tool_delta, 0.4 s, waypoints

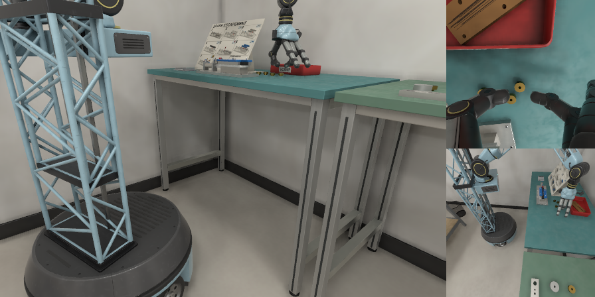R 271 59 1249, 0 100 0, 50 0 -87, 37, tips 0 -32 158, 30 125 157, 0 28 160, -30 123 158. Base. Camera 951, 0 35 94, 100 -1 0

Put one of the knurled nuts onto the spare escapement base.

R501499511500500500499t500501500i500500499m500500500r500501499 B500500500
